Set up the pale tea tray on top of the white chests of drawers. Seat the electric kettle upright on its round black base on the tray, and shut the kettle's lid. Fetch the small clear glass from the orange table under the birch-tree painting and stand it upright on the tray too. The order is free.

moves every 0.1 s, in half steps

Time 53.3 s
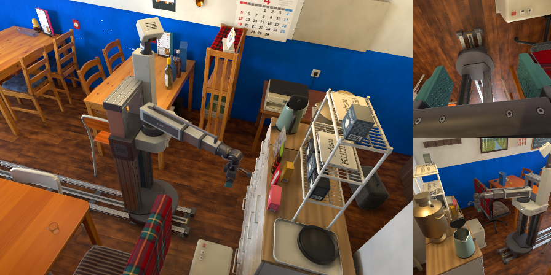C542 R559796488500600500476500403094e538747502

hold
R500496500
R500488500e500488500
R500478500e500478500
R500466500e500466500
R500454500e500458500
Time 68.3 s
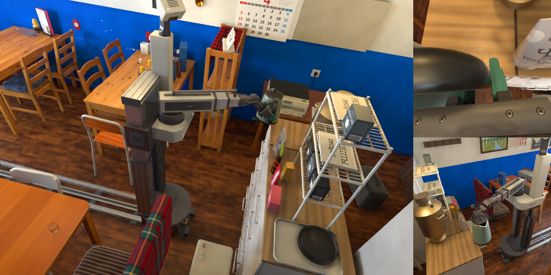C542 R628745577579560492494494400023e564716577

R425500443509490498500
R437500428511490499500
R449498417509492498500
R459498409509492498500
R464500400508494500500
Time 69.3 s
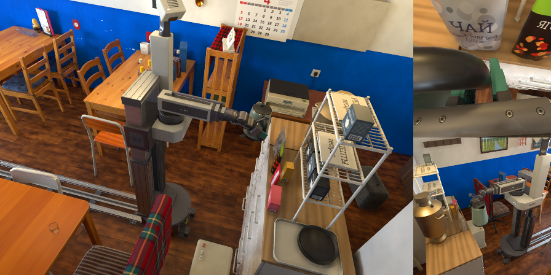C542 R606745532580560502506495400023e543716538

R462500393508506500500
R459500395510508501500
R457500396510508501500
R455500396510510501500
R453500395510512501500
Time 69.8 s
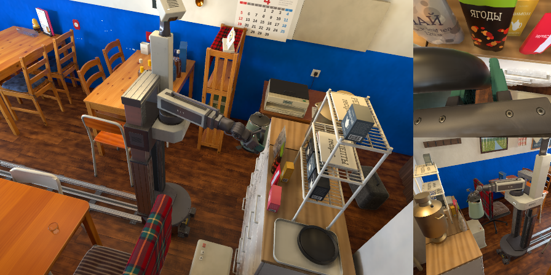C542 R598745507580560498502495400023e536716519

R452500397510512501500
R450500397510512501500
R448500396508514500500
R448498396510514501500
R450498398510514501500
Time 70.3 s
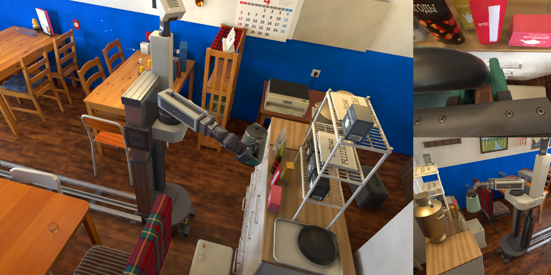C542 R585745478579560489491494401023e528716501

R448500396511516499500
R448502396509516498500
R448500396511516499500
R450498397511518499500
R451500395511518499500
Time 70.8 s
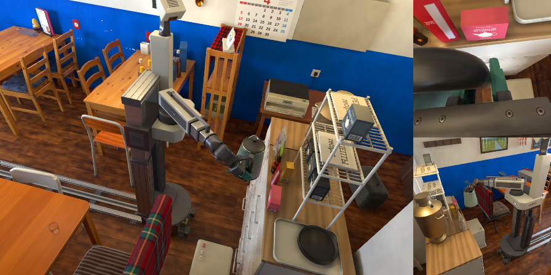C542 R573745452577561480479495402023e521716482

R451500395509518498500
R453500395509518498500
R455500396509520498500
R458500392511520497500
R463498390511520497500
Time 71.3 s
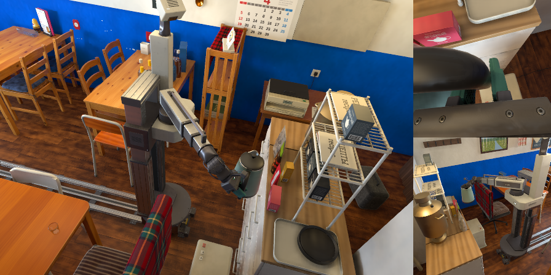C542 R562746425572561469464495407023e515716463

R467498389509520496500e491506414
R475498391509520496500e496506418
R482500395509520496500e503508418
R490498402509520496500e509508424
R497498416509518496500e512508435
